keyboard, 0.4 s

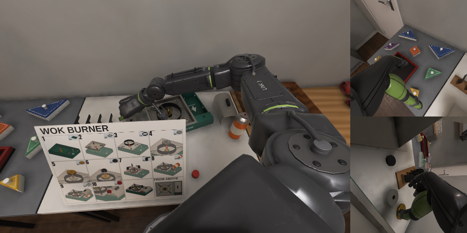R -203 540 447, -31 84 45, -83 -1 -56, 45, tips 15 6 124, 15 89 125, 6 44 74, -10 40 66, -21 39 59. L -614 294 208, 35 91 21, 88 -25 -40, 96, tips 15 12 123, 21 -106 124, 4 -106 125, -13 -107 122, -28 -104 102. Base. Head -36 51. Camera 614, 0 78 63, 100 0 0

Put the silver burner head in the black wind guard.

R> a1 f11 s1
